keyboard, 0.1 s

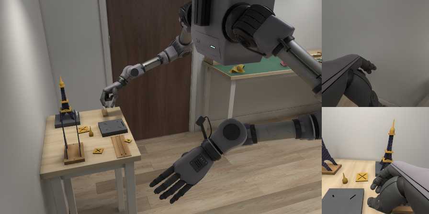R -288 603 1354, -5 84 -54, -100 -7 -3, 18, tips 15 31 124, 22 63 126, 5 63 125, -11 40 65, -27 37 59. L 17 508 633, -51 77 39, 60 0 80, 96, tips 15 12 123, 26 -105 124, 5 -106 125, -16 -106 122, -40 -102 103. Base. Camera 700, 0 41 91, 100 1 0

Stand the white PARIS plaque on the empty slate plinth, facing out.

R> a4 f6 w2 k2 q4
